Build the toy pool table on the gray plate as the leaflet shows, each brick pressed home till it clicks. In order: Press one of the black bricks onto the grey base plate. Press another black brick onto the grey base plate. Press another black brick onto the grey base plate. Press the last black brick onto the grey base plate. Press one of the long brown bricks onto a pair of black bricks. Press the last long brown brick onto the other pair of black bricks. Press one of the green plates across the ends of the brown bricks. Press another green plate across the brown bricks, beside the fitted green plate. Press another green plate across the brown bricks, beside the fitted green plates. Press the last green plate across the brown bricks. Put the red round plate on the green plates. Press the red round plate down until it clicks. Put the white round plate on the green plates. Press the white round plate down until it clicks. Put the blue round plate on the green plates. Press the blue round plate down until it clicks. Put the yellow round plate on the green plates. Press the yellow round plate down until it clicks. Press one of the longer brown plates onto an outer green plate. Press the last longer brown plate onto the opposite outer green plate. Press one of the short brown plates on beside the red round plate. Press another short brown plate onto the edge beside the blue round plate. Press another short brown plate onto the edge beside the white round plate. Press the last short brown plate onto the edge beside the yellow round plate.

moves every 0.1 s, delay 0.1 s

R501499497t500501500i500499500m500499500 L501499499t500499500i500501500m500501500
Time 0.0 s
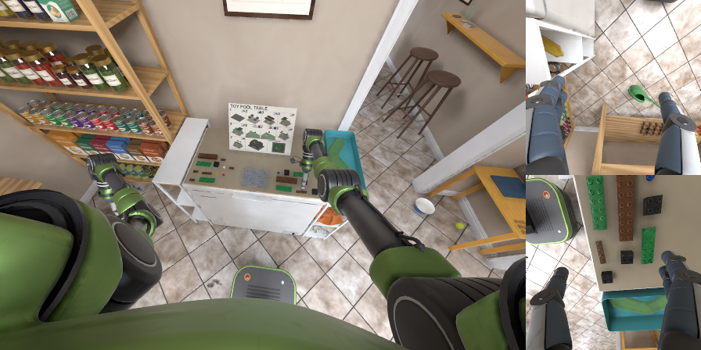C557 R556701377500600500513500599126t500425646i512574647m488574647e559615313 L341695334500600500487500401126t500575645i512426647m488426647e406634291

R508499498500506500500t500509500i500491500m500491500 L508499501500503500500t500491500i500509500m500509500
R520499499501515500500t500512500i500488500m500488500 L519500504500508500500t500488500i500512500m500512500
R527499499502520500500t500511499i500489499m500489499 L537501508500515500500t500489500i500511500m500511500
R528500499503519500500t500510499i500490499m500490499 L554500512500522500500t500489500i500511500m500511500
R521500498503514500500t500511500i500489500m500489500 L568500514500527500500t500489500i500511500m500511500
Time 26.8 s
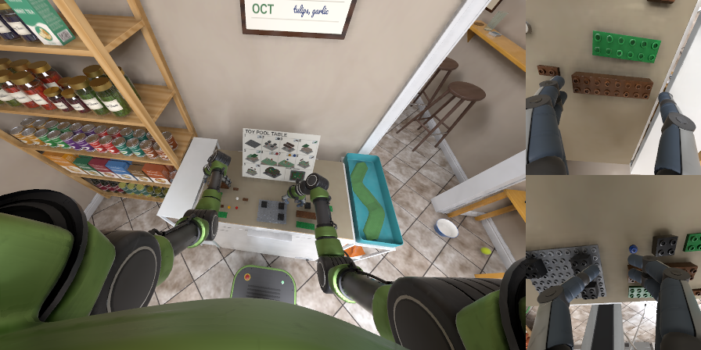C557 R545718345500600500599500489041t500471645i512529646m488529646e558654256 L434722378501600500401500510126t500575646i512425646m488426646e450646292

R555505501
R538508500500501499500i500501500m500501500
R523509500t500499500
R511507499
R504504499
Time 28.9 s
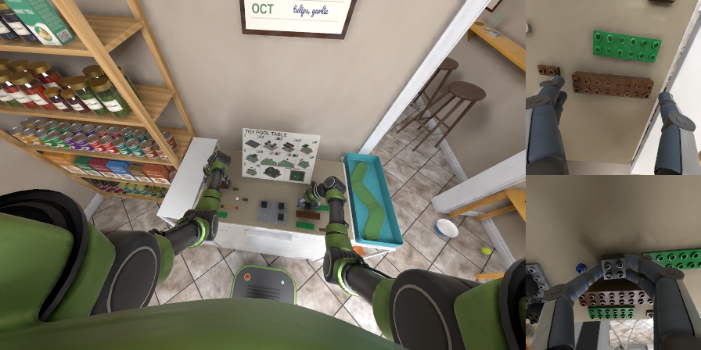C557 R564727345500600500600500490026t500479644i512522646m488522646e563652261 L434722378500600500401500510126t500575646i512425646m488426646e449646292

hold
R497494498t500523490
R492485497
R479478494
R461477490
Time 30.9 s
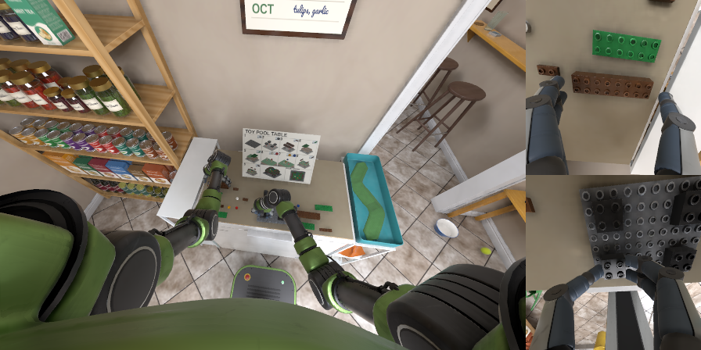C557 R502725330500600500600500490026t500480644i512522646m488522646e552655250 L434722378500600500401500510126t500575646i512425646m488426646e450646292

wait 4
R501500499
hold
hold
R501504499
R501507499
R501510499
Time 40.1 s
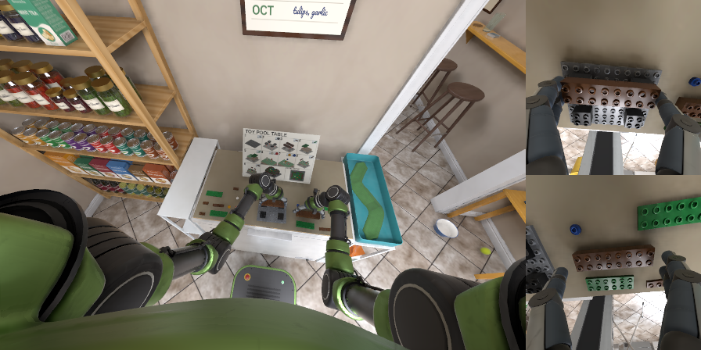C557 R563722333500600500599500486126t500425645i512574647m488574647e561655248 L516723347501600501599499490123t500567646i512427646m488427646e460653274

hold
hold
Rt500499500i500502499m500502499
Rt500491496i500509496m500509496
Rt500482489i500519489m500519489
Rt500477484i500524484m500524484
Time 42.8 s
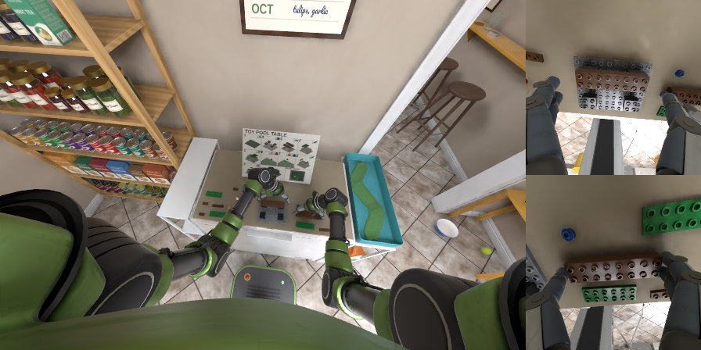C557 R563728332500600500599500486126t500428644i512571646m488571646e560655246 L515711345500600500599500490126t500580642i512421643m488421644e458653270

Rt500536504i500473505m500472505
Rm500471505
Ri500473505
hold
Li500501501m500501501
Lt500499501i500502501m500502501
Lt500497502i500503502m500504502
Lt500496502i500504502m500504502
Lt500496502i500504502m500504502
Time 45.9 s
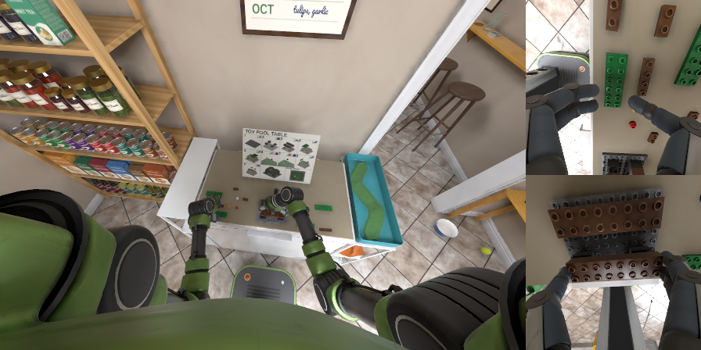C557 R514719330500600500599500490122t500432646i512571647m488571646e555655246 L441724333500600500511500599034t500526629i512475630m488474630e452654231

Lt500501501i500499501m500501501
Lm500500501
hold
Li500499500
hold
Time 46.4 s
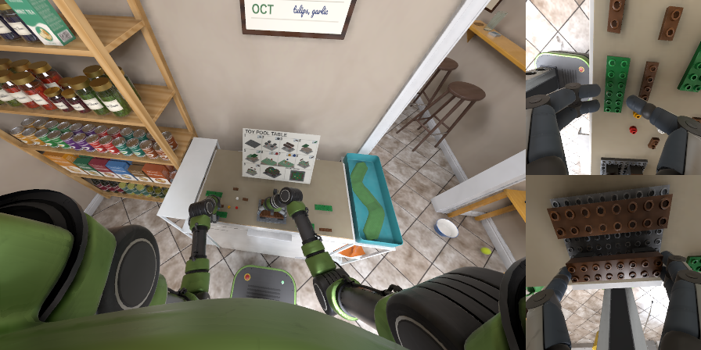C557 R513720330500600500599500490122t500432646i512571647m488571646e555655246 L440726333500600500510500599032t500525629i512476631m488476631e451654232

hold
R501499499
R501498499500499500500
R500499499
R500501499
R500507498
R500512498
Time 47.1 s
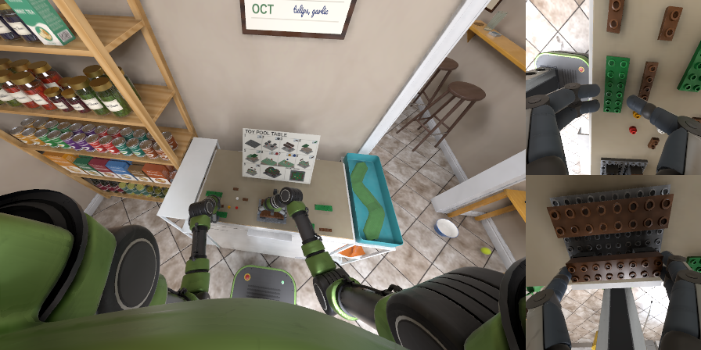C557 R513720330500600500600500490122t500432646i512571647m488571646e555655246 L440726333500600500510500599033t500526629i512475631m488476631e451654231

R500518498
R501523498
R501521499
hold
hold
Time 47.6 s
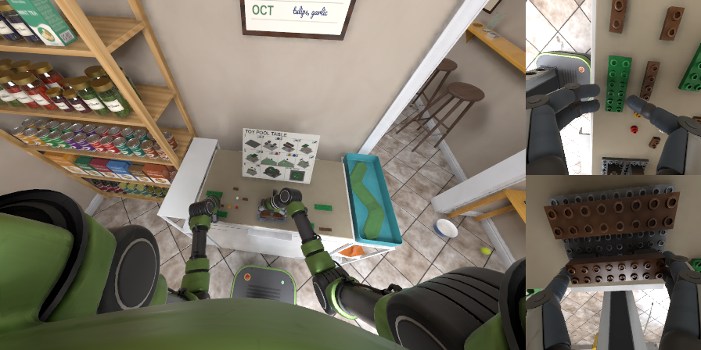C557 R513723332499600501600501490123t500433646i512573646m488572645e555655248 L440726334500600500510500599033t500526629i512475631m488476631e451654233

R502517498
hold
hold
R502508498t500516503i500486504m500485504 L500504502
R502500498t500501500i500500501m500500501 L500509503
R501498498t500499500i500502500m500501500 L500512503
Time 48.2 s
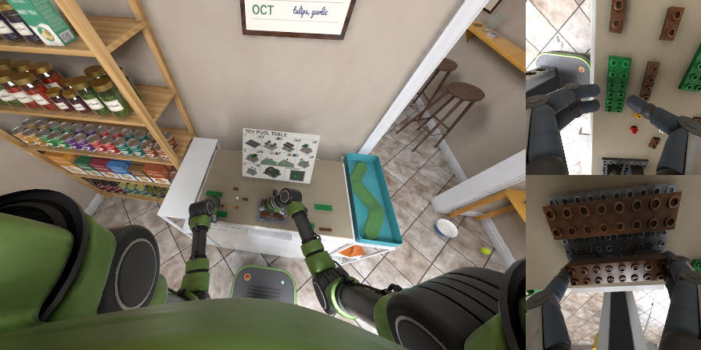C557 R513723332500600501600500490124t500432645i512573645m488573645e555655248 L440726334500600500510500599033t500526629i512475631m488476631e451654233

R501497498t500498501i500503500m500503500 L500512501t500496500i500504500m500504500
R501493498t500498501i500503499m500503500 L501509499t500495500i500505500m500505500
R501489498t500492499i500506497m500506498 L501506498t500495500i500505500m500505500
R501482498t500490497i500503498m500504498 L501503498t500495500i500505500m500505500
R500478499t500493497i500501499m500502499 Lt500495500i500505500m500505500
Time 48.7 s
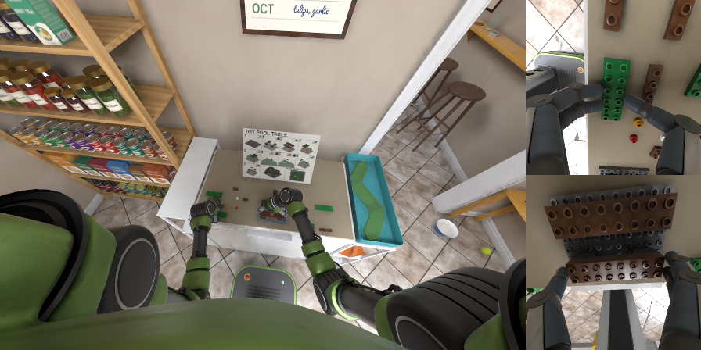C557 R513721330500600500600500491126t500426645i512578644m488578644e555655246 L440731333500600500510500599024t500521629i512480631m488480631e451654232

R500476499m500499500 Lt500495500i500505500m500505500
R500477499 Lt500495500i500505500m500505500
R500483499 Lt500495500i500502500m500501500
Lt500498499i500502499m500502499
Lt500494496i500505497m500505497
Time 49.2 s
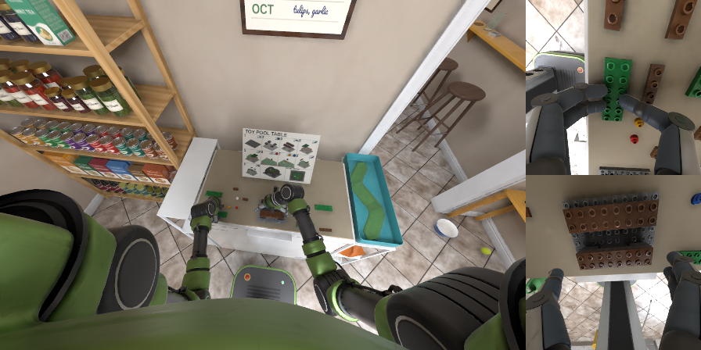C557 R513712330500600500600500491126t500419642i512579643m488579644e555655245 L440731333500600500510500599014t500516630i512484632m488484632e451654233

Lt500491493i500508495m500508495
L500500499500501500500t500490493i500509495m500509495
hold
hold
hold
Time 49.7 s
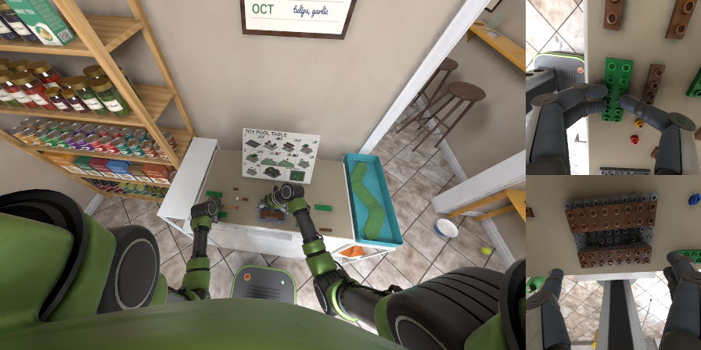C557 R513711330500600500600500491126t500419642i512579643m488579644e555655246 L440731333500600500511500599014t500516629i512484631m488484631e451654233

hold
Lt500491495i500507497m500508496
R501500499 Lt500492496i500506497m500507497
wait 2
Rt500501501i500499501
Rt500502501i500498501m500499501
Rt500504502i500497502m500497502
Rt500504502i500496502m500496502
Rt500504502i500496502m500496502
hold
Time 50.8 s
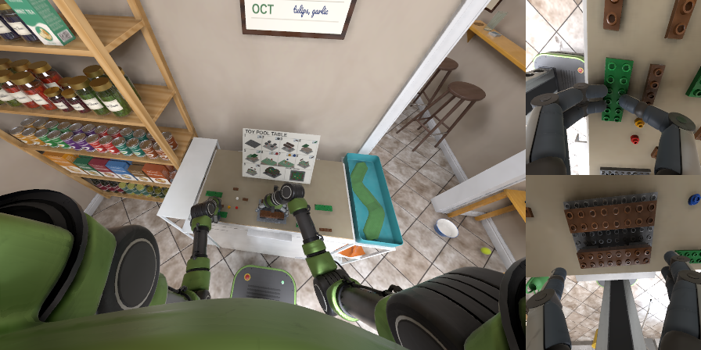C557 R513711330500600500600500491126t500423644i512576645m488576645e555655246 L440731333500600500511500599014t500516629i512484631m488484631e451654233

Rt500501501
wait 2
R512497500500507500500t500509500i500491500m500491500 L502490499500501500500
R525495503500515500500t500512500i500487500m500487500 L506480499500504500500
R544495506500527500500t500511500i500488500m500489500 L519472501500513500500
R559496508501535500500t500510500i500488500m500489500 L533469502500523500500
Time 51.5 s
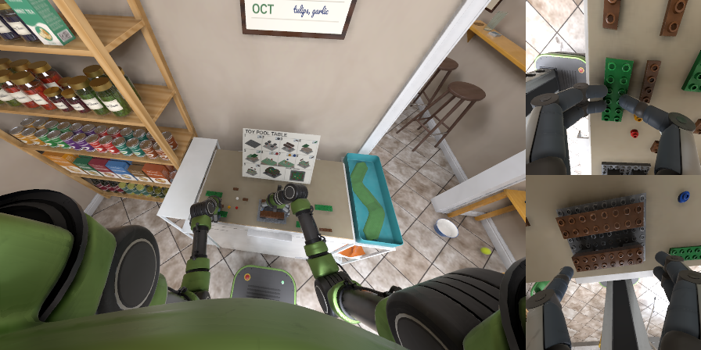C557 R518711331500600499598500480112t500435646i512563647m488563647e556656244 L441727333500600500514500599014t500516629i512484631m488484631e451654232

R570499510501543500500t500511500i500488500m500489500 L549471504500535500500
R576501512500547499500t500510500i500488500m500489500 L560476505500543500500
R579504513500549499500t500510499i500488498m500489499 L567482506500548500500t500491495i500507497m500508496
R580506513500549499500t500510498i500488493m500488495 L570487506500550499500t500490494i500508496m500509496
R580509512501549499500t500511493i500487487m500488490 L571491506500551499500t500489494
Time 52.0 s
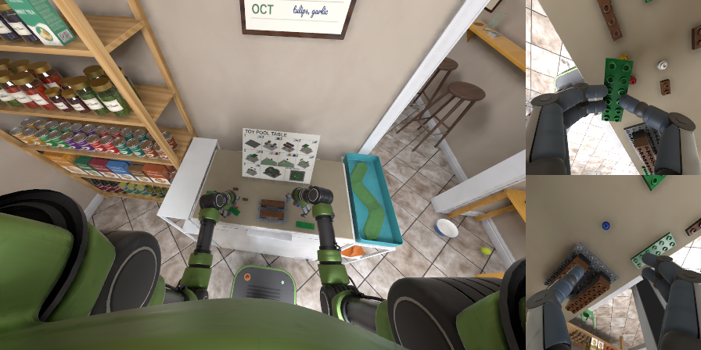C557 R547711336499600499567500426079t500450646i512545645m488547646e558656237 L463717336499600500563501578014t500516629i512484631m488484631e448655235

R579512512500549499500t500513487i500488486m500487485 L571494506500551499500
R575517511500546499500t500513486i500489491m500489489 L567496505500549499500
R568520510500541499500t500512490i500491496m500489494 L562499505499545499500
R554524508501533498500t500510495i500497499m500497498 L553501504499538498500
R539525506501525498500t500502499i500497500m500496500 L543503503499531498500
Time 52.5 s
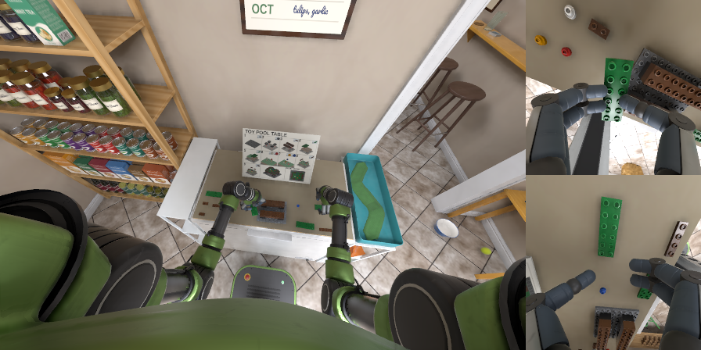C557 R579717341499600499508500400040t500470630i512527631m488527631e559656239 L491716338499600500598501519014t500516629i512484631m488484631e448656250

R523523503501515499500t500501500i500499500m500499500 L530505501500522499500
R511519501t500504499i500496499m500496499 L519507501500514499500t500491495i500507497m500508496
R504512499500503499500t500502499i500499499m500499499 L510507500500507499500t500492496i500506498m500507497
R501506499500501499500t500505498i500496499m500496499 L504507499
Rt500500501i500500501m500500501 L501505499
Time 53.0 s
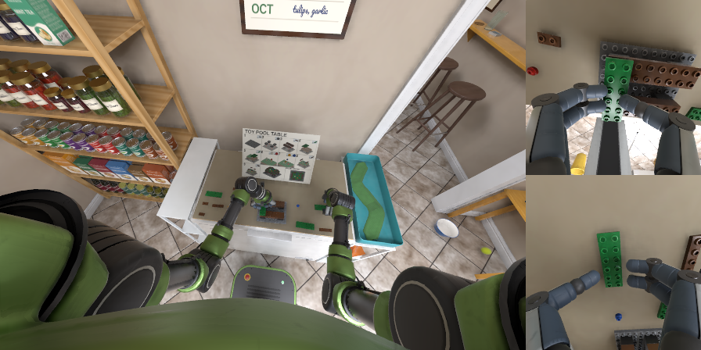C557 R587726342500600500490500401033t500475629i512524630m488524630e560656243 L501718339500600500600500493014t500516629i512484631m488484631e452655260

Ri500501501 Li500506497
L499501499500500500500
Rm500501500
Lt500491495i500507497m500508496
Lt500490494
R499499499 Lt500489494i500508496m500509495
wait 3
R499499500
hold
hold
R499499499 L500505499
